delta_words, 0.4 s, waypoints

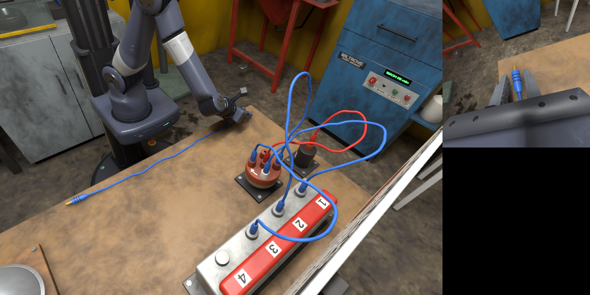R 143 644 765, 62 57 54, 65 2 -76, 28. Base. Camera 661, 5 74 67, 100 -7 0

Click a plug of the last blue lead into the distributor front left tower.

R right 0 close 28 B500500500
